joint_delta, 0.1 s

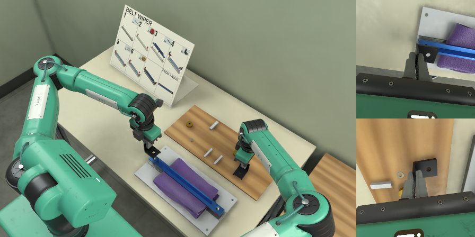R joints 105 23 -119 85 -73 69 -39, 654 -115 38, 0 0 -100, -100 -8 0, 4. L joints 95 49 -90 127 -86 91 -102, 448 184 107, 0 0 -100, 0 -100 0, 4. Torso joints 586. Base. Camera 20 -370 1131, 45 42 -79, 67 -74 -1

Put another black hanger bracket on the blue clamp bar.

R517504510502511519497496 L481500488503473485503496 B500500500
